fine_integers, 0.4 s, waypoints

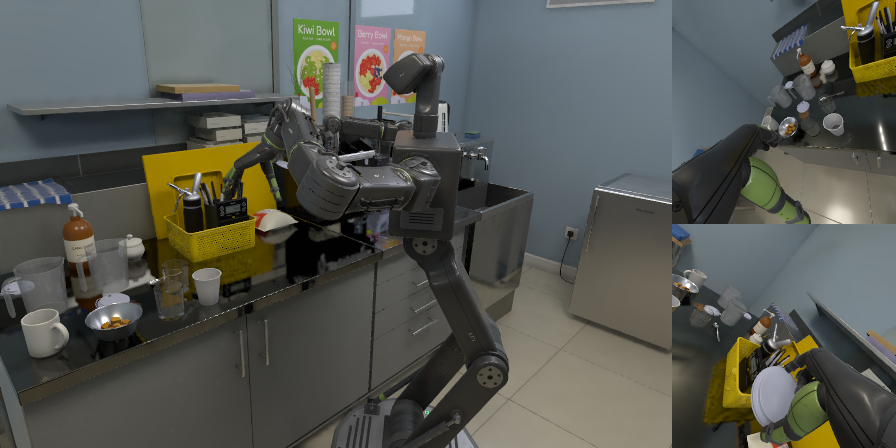R 510 -410 331, 36 4 -93, 87 34 35, 57, tips 15 -2 125, 15 95 126, 6 44 66, -10 41 60, -22 41 54. L 427 226 390, 0 0 -100, -100 0 0, 96, tips 15 12 123, 21 -106 124, 4 -106 125, -13 -107 122, -28 -104 102. Base. Camera 59 1274 707, 15 -93 -33, -99 -16 2
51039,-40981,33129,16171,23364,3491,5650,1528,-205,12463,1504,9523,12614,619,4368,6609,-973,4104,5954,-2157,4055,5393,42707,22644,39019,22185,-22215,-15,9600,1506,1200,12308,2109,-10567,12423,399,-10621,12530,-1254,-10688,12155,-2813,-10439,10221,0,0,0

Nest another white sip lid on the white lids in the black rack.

51077,-40715,33221,16170,23363,3466,4202,1562,251,12489,1516,8947,12705,617,4369,6600,-977,4116,5942,-2126,4056,5435,42741,22922,38951,22182,-22213,-18,9600,1506,1196,12310,2109,-10566,12423,399,-10620,12529,-1254,-10688,12155,-2814,-10438,10221,-1379,-2719,-103
